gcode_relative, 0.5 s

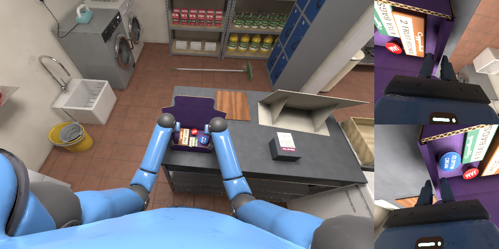R 556 -86 72, 37 0 -93, 0 100 0, 24. L 555 134 73, 37 0 -93, 0 100 0, 24. Base. Camera 100 7 837, 55 6 -84, 10 -99 0

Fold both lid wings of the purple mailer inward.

T1 G91 G1 X-21.1 Y-27.3 Z60.0 A2.3 B-4.0 C15.8 S36.4
T2 G91 G1 X-20.7 Y28.5 Z59.9 A-2.4 B-4.1 C-15.3 S36.3
